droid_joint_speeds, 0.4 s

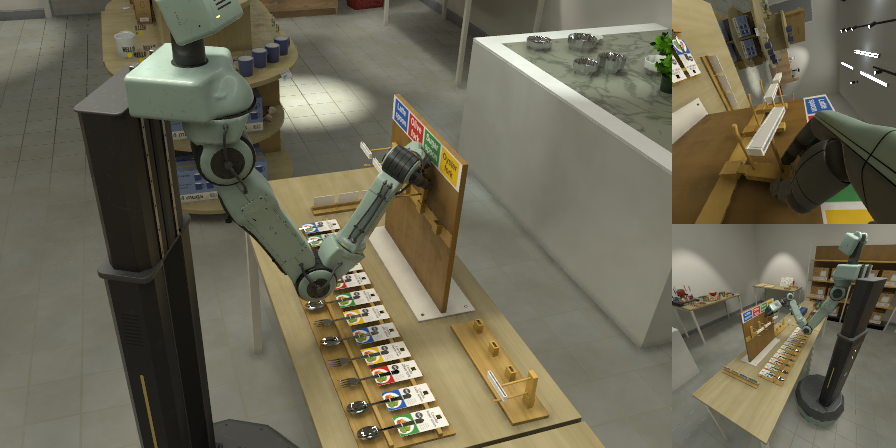R joints -28 22 127 45 -95 -71, 487 388 348, 54 44 -72, -43 88 22, 7, tips 20 40 148, 21 76 150, 8 54 76, -14 51 67. Torso joints 671. Base. Camera 495 -1131 1201, -13 82 -55, 98 17 2

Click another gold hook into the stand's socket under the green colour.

[-0.26, 0.11, 0.01, -0.45, -0.27, -0.11, 1.00, 0.000, 0.000, 0.000, 0.000, 0.000, 0.000, 0.000, 0.000, 0.000, 0.000, 0.000, 0.000, 0.000, 0.000, 0.000, 0.000]
